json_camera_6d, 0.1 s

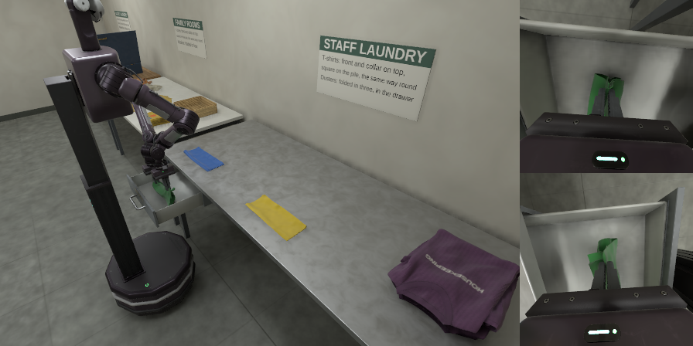R -498 81 1599, 13 90 43, -80 35 -50, 3. L -623 49 1786, 4 84 54, 80 -35 49, 6. Base. Camera 1693, -4 -84 -54
{"right": {"position": [-0.498, 0.081, 1.599], "rotation": [0.592, 0.277, -0.757, -0.796, 0.347, -0.495], "gripper": 0.003}, "left": {"position": [-0.623, 0.049, 1.786], "rotation": [-0.603, -0.411, 0.683, 0.797, -0.351, 0.492], "gripper": 0.006}, "base": [0.000, 0.000, 0.000]}

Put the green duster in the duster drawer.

{"right": {"position": [-0.498, 0.085, 1.602], "rotation": [0.591, 0.271, -0.759, -0.796, 0.347, -0.496], "gripper": 0.005}, "left": {"position": [-0.623, 0.056, 1.790], "rotation": [-0.603, -0.412, 0.683, 0.797, -0.351, 0.492], "gripper": 0.004}, "base": [0.000, 0.000, 0.000]}
